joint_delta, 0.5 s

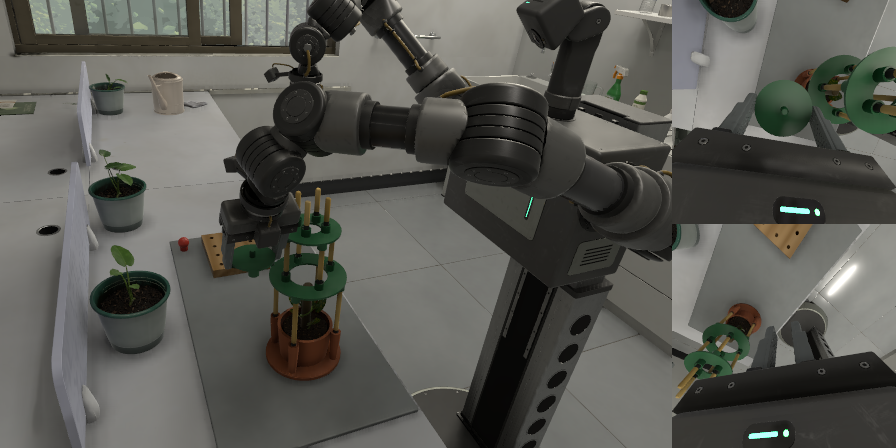R joints 144 34 -126 113 -72 39 20, 460 -280 395, 0 0 -100, -63 -77 0, 22. L joints 117 2 -120 63 -51 44 78, 645 10 322, 3 -35 -94, -100 -7 -1, 73. Torso joints 707. Base. Camera 814 666 773, -38 -78 -49, -92 39 8

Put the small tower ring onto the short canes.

L640449481495481706348494 B500500500
